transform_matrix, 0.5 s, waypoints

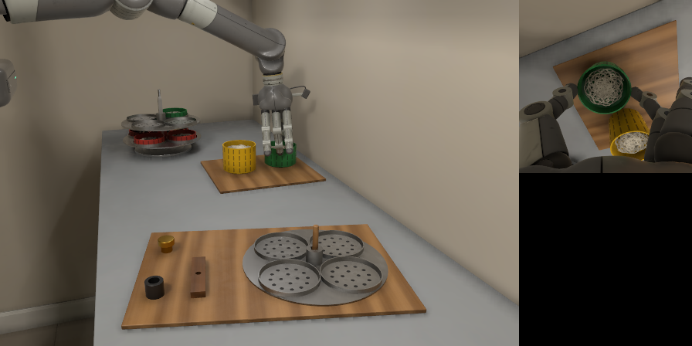R 842 51 73, 10 -5 -99, -46 -89 0, 92, tips 0 -61 176, 30 123 159, 0 55 178, -30 123 159. Base. Camera 277 -1125 434, 37 87 -33, 92 -39 -1
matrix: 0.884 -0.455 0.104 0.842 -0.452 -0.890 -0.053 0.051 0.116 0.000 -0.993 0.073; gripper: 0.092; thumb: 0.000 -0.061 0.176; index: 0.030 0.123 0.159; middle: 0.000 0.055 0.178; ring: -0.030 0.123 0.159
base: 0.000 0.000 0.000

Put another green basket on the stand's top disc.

matrix: 0.875 -0.471 0.111 0.832 -0.467 -0.882 -0.058 0.066 0.125 -0.001 -0.992 0.110; gripper: 0.076; thumb: 0.000 -0.057 0.176; index: 0.030 0.116 0.165; middle: 0.000 0.049 0.178; ring: -0.030 0.108 0.169
